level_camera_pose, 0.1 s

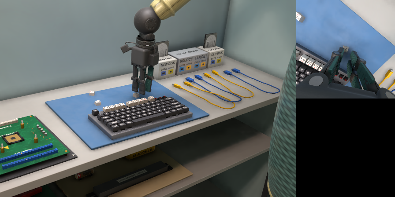R 25 566 1282, 0 100 0, 60 0 80, 21. Base. Camera 616, 4 43 90, 100 -8 0
R506642570500600500560500580021 B500500500

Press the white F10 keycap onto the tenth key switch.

R506641570500600500560500580021
